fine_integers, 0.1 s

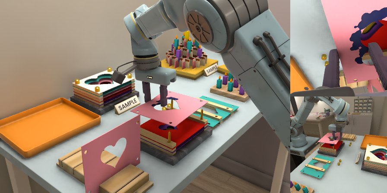R 601 -114 904, -8 0 -100, -100 -4 8, 41. Base. Camera 114 467 1264, 59 -69 -42, -76 -65 -2
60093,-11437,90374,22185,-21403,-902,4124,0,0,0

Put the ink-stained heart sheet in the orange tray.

60956,-10633,90774,23680,-19674,-833,3163,1,0,0
